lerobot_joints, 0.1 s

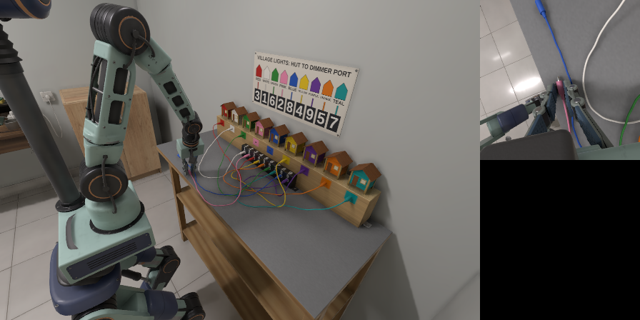R joints 3 15 23 137 31 24 -94, 341 199 24, 2 34 -94, 100 -8 0, 17. Torso joints 281. Base. Camera 51 -600 598, 49 69 -53, 82 -57 2
{"j1.pos": 2.5, "j2.pos": 15.3, "j3.pos": 22.9, "j4.pos": 136.7, "j5.pos": 31.5, "j6.pos": 24.3, "j7.pos": -94.1, "grip.pos": 12, "t1.pos": 280.6, "forward.pos": 0.0, "left.pos": 0.0, "turn_left.pos": 0.0}

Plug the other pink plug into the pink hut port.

{"j1.pos": 2.8, "j2.pos": 15.2, "j3.pos": 22.8, "j4.pos": 137.0, "j5.pos": 31.3, "j6.pos": 24.3, "j7.pos": -94.4, "grip.pos": 12, "t1.pos": 280.5, "forward.pos": 0.0, "left.pos": 0.0, "turn_left.pos": 0.0}
